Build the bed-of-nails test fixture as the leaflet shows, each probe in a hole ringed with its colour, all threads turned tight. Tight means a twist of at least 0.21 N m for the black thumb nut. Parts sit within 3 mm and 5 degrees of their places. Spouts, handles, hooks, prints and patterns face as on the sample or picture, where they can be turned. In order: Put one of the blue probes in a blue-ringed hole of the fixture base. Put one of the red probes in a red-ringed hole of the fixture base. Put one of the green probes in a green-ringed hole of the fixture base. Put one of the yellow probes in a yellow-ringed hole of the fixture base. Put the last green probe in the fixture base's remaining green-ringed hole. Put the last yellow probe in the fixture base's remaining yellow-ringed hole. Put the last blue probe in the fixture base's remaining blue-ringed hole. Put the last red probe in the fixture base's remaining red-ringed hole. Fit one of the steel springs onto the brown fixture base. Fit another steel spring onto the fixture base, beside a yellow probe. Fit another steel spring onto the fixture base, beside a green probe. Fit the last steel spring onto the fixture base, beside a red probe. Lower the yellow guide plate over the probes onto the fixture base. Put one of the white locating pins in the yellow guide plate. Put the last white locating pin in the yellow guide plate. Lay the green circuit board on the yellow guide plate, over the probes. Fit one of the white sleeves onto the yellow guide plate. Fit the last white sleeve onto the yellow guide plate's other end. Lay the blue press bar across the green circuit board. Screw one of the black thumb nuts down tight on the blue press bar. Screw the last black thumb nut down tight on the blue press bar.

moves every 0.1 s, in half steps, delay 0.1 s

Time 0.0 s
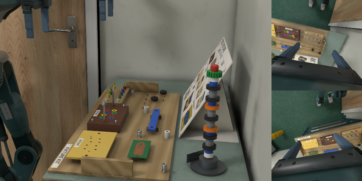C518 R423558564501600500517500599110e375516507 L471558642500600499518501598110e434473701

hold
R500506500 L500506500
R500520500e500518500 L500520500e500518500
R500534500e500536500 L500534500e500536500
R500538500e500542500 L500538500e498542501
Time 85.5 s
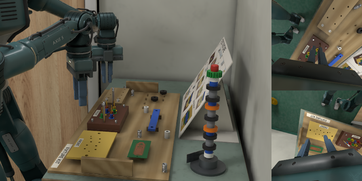C518 R465597517500600500464500593037e424557456 L474607605500600500596500530010e447564674

R576508559 L500484600500464500500
R576508559 L500484598500466500500
R576510561 L500486590500470500500
R576510561 L501490576500474500500
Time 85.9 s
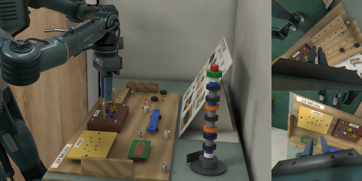C518 R485599532500600499464501593024e438557471 L474604628501600499584499555010e433554690

R574518559 L500502548502482500500
R570528555 L501512524
R558540546 L500510510
R541546534 L500504502
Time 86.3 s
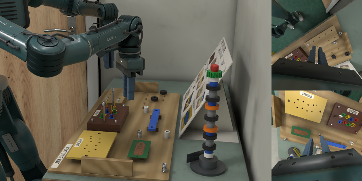C518 R498605542500600499464501593024e447558487 L474605633501600500580499560010e429551694

R529550523
R521552515
R512554510
R508552506
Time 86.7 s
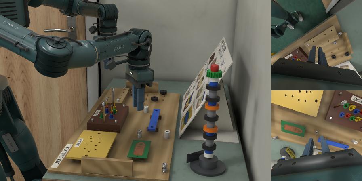C518 R503617546500600500464501593024e447561495 L474605633501600501580499559010e429551694

R504542504
R500530502
R500514500
hold
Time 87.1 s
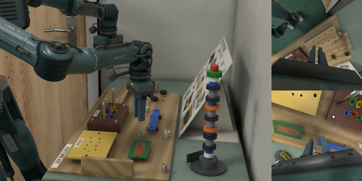C518 R503623546500600500464501593024e447564497 L474605633501600501580499559010e429551693

hold
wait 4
R500516498
R502532498
R500544498500498502500
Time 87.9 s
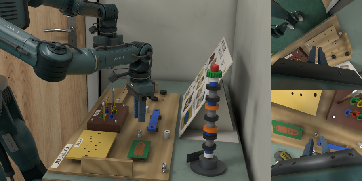C518 R503625546500600500464500593024e446565497 L473605633501600500580499559010e429551693

R502546498
R500540498
R500526500
R500514500
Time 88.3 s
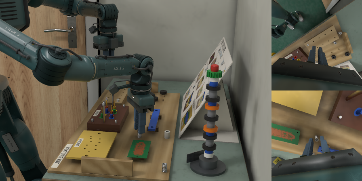C518 R504634546500600500463500593024e445568500 L474605633501600500580499559010e429551693

hold
hold
R500498500502500500485
hold
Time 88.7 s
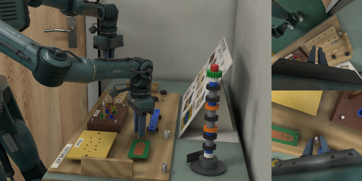C518 R504635546500600500463500593024e445568500 L474605633501600500580499559010e429551693

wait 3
R500500500500500500496
hold
hold
R498488500
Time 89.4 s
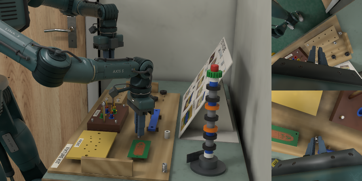C518 R504635546500600501463499593013e445568500 L474605633501600500580499559010e429551693

R494474504
R476460513
R457454526
R443458534498500498500
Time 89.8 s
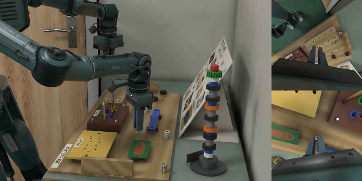C518 R498627549500600501463500593013e444568496 L474605633501600500580499559010e429551693

R435468539
R441478534
R453486526
R473500515
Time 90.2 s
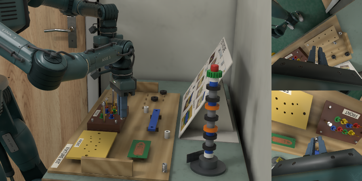C518 R486622556501600500463501593013e443569494 L473605633501600500580499559010e429551693

R488510508
R496510504
R498508502
R500504500
